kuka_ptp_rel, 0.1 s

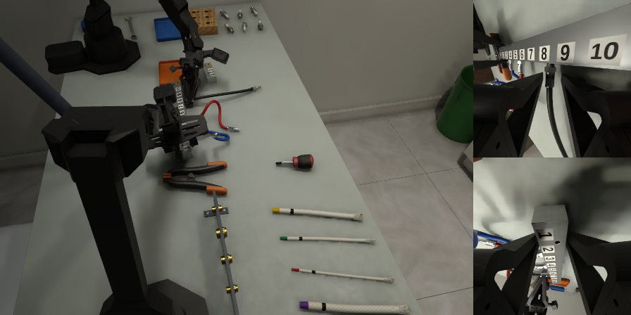R joints 73 16 115 -13 24 -1, 212 -41 22, 22 38 -90, -98 12 -18, 30. L joints 39 15 127 72 44 -36, 271 129 25, -20 -69 -70, 22 66 -72, 23. Camera 151 -651 672, 20 62 -76, 95 -32 0

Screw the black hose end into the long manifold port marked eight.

R: GRIP(25.7)
L: PTP_REL {A1 1.76, A2 -0.70, A3 -1.63, A4 -7.17, A5 -1.68, A6 9.68}
